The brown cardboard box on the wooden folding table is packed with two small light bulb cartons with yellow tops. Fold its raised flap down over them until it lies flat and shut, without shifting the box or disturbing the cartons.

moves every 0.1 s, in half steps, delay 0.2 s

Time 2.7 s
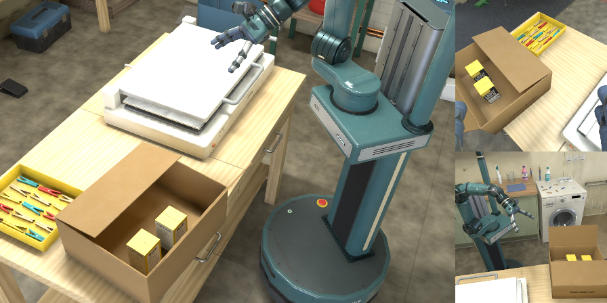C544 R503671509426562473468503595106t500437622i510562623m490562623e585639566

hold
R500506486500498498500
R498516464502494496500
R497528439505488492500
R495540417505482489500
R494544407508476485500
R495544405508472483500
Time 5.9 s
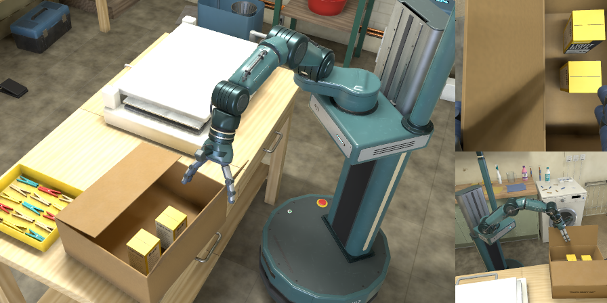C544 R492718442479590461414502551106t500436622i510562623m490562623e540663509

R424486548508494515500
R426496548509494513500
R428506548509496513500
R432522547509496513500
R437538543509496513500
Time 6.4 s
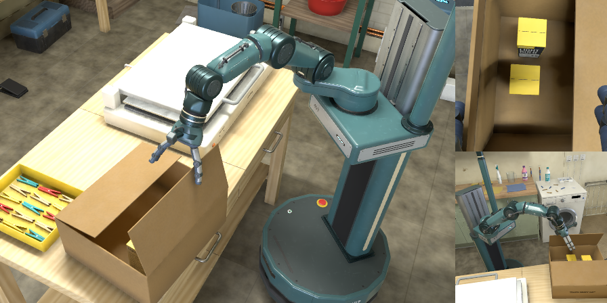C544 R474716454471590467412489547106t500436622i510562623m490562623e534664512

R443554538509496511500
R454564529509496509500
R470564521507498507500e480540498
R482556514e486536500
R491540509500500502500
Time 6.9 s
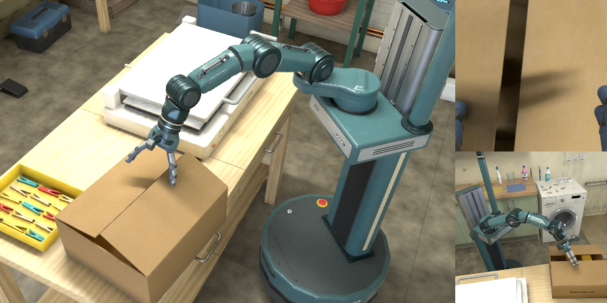C544 R457731463463589474412476541106t500436622i510562623m490562623e525674512

R497526506
R500516504
R500510504
R502506502
hold
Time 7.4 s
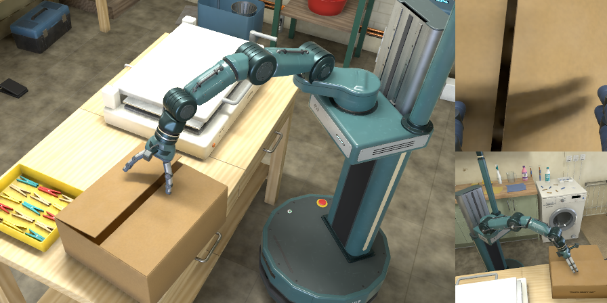C544 R456738465463589473412476541106t500435622i510562623m490562623e523678513

hold
R502482502t500501501
R504456502
R511426507t500501500
R522408517
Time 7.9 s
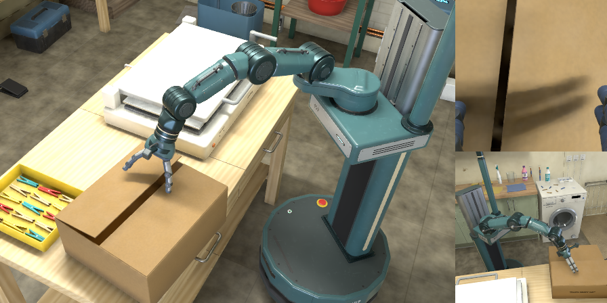C544 R456736465463589473412476541106t500436622i510562623m490562623e523678513

R535408526
R543420531t500499500
R537440528e529466529
R528460521e520480520
R515480512e511490511
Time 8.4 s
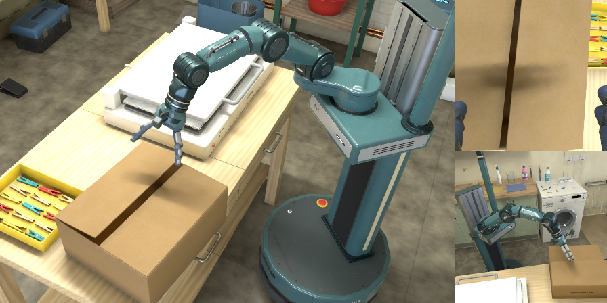C544 R463714470462589473412475542106t500436622i510562623m490562623e530664519

hold
hold
hold
hold
hold
R504498504
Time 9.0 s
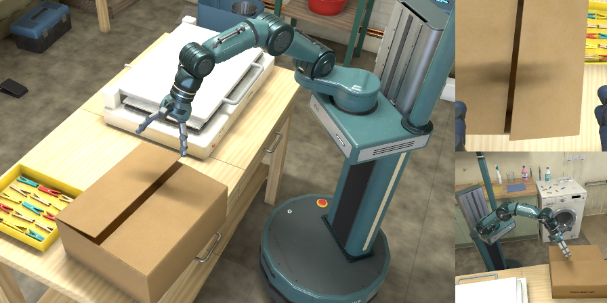C544 R466710472463589474412475541106t500436622i510562623m490562623e533661522

R504496504
hold
hold
hold
hold
hold
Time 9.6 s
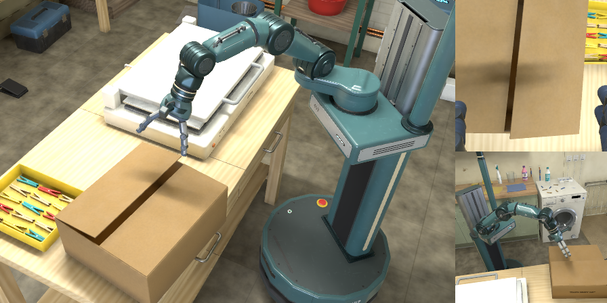C544 R466710472463589474412475541106t500436622i510562623m490562623e533661522

hold
hold
hold
hold
hold
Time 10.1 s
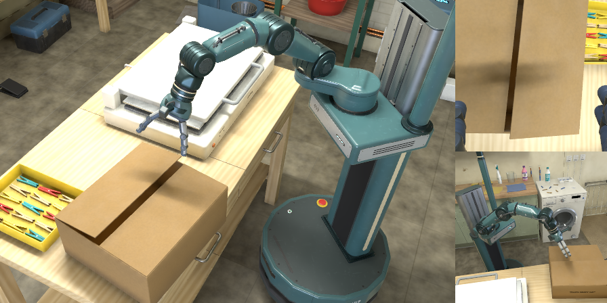C544 R466710472463589474412475541106t500436622i510562623m490562623e533661522

hold
hold
hold
hold
hold
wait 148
done
